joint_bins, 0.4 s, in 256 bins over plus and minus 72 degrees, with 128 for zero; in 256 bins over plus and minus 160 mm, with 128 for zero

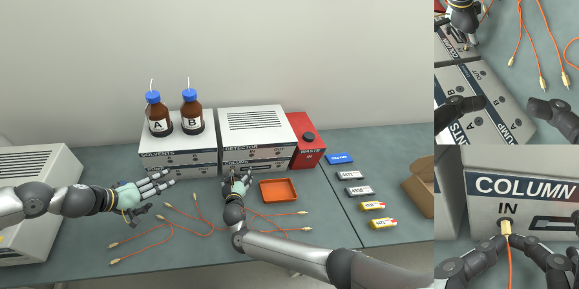R joints 19 18 -73 75 56 -36 114, 608 -122 47, 91 -14 -40, -6 -97 22, 0, tips 0 -9 143, 23 77 145, 0 8 146, -23 77 146. L joints 70 70 -104 122 -22 -9 65, 458 161 182, 34 -59 -73, -36 63 -68, 39, tips 0 30 129, 23 -100 131, 0 -28 131, -23 -101 131. Torso joints 854. Base. Camera 129 -6 799, 66 -6 -75, -10 -100 0

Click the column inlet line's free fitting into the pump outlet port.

127 129 125 130 132 127 127 0 128 128 128 128 128 128 128 128 128 128 128 128 128 129 128 129 128 127 128 80 128 128 128 128 128 128 128 128 128 128 128 128 128 129 128 128
